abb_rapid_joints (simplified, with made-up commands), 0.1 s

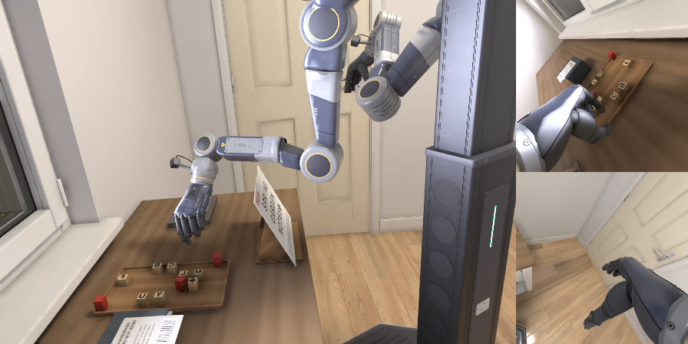R joints -66 50 72 128 -37 -97 -36, 422 -165 335, 0 0 -100, 100 0 0, 96, tips 15 -12 123, 21 106 124, 4 106 125, -13 107 122, -28 104 102. L joints 40 9 2 82 -37 -88 86, 271 528 77, 1 0 -100, 61 -79 0, 13, tips 15 -27 124, 15 -66 125, 6 -43 73, -9 -41 66, -21 -39 59. Torso joints 689. Base. Camera -587 724 550, 85 -40 -34, -46 -88 -10
T_ROB_R: MoveAbsJ [-65.9,49.6,71.7,127.5,-37.2,-97.3,-36.1], v10, fine, tool0;
T_ROB_R: g_MoveTo 96.0;
T_ROB_R: Set_thumb [14.9,-12.0,123.1];
T_ROB_R: Set_index [21.1,105.6,124.2];
T_ROB_R: Set_middle [3.9,106.3,125.3];
T_ROB_R: Set_ring [-12.6,106.7,121.6];
T_ROB_R: Set_little [-28.2,104.3,102.2];
T_ROB_L: MoveAbsJ [39.6,9.2,2.3,81.9,-37.0,-88.1,86.2], v10, fine, tool0;
T_ROB_L: g_MoveTo 12.9;
T_ROB_L: Set_thumb [15.1,-26.8,123.8];
T_ROB_L: Set_index [15.4,-66.3,125.0];
T_ROB_L: Set_middle [6.2,-43.2,72.9];
T_ROB_L: Set_ring [-9.5,-40.6,65.6];
T_ROB_L: Set_little [-21.1,-39.1,59.0];
Set_torso [688.6];
Set_base [0.0,0.0,0.0];

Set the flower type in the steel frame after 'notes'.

T_ROB_L: MoveAbsJ [44.6,10.7,7.4,80.0,-38.6,-90.5,89.7], v400, fine, tool0;
T_ROB_L: g_MoveTo 13.4;
T_ROB_L: Set_thumb [15.2,-26.6,123.8];
T_ROB_L: Set_index [15.4,-65.5,125.0];
T_ROB_L: Set_middle [5.7,-43.2,74.0];
T_ROB_L: Set_little [-21.1,-38.9,59.8];
Set_base [0.0,-0.1,0.0];
